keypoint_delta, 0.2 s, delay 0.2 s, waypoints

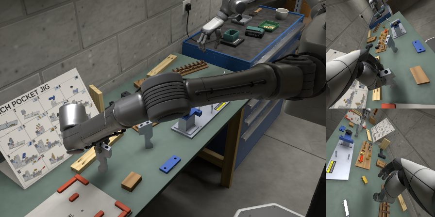R 229 749 1537, 0 100 0, -93 0 -36, 51, tips 13 17 134, 25 85 136, 7 85 135, -11 44 71. L -220 809 882, 0 100 -1, -27 0 -96, 15, tips 16 -35 134, 26 -66 135, 6 -66 135, -11 -44 63. Base. Camera 1806, 0 59 81, 100 0 0

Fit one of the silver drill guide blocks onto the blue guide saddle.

R500500500504501502496501499t500499500i500500500m500500500r500500500 L505493504503501517496500488t502481494i498510497m500509496r500497497 B500500500
